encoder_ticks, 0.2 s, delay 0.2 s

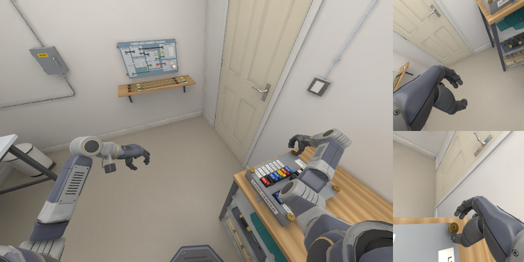R joints 39 52 14 49 13 -71 -42, 559 -581 85, 0 0 -100, 98 -18 0, 39, tips 9 17 124, 23 71 125, 6 72 125, -10 40 66, -21 39 59. L joints 65 44 -62 99 66 -86 -36, 469 239 139, 0 0 -100, -62 78 0, 35, tips 15 -22 125, 24 -72 125, 6 -72 125, -10 -41 66, -21 -39 59. Torso joints 655. Base. Head -3 43. Camera 116 -6 672, 73 -4 -68, -5 -100 0
2491,2638,2213,2603,2191,1243,1571,39,9,17,124,23,71,125,6,72,125,-10,40,66,-21,39,59,2784,2551,1342,3170,2801,1069,1635,35,15,-22,125,24,-72,125,6,-72,125,-10,-41,66,-21,-39,59,655,0,0,2048,2015,2536

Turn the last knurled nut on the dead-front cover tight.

2475,2651,2207,2577,2183,1263,1591,39,17,18,125,23,71,125,6,72,125,-10,40,66,-21,39,59,2782,2552,1342,3169,2801,1070,1635,35,15,-21,125,24,-72,125,6,-72,126,-10,-41,65,-21,-39,59,655,0,0,2049,2015,2536
